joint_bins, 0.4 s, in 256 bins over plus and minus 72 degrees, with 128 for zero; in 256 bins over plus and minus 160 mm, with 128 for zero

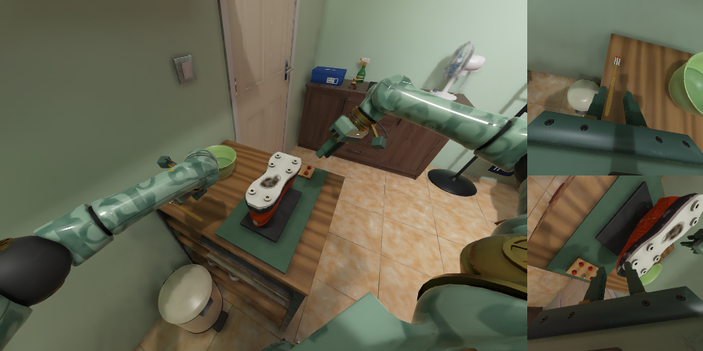R joints 64 84 -49 102 131 -87 37, 472 -408 230, 30 41 -86, -14 91 38, 32. L joints 81 1 -85 71 76 -120 -38, 602 26 121, 51 34 -79, 56 -83 0, 31. Torso joints 311. Base. Head -26 43. Camera 151 -37 553, 66 -33 -68, -44 -90 0

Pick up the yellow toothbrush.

128 128 128 128 128 128 128 75 122 125 123 100 107 163 103 72 128 128 128 128 128 128
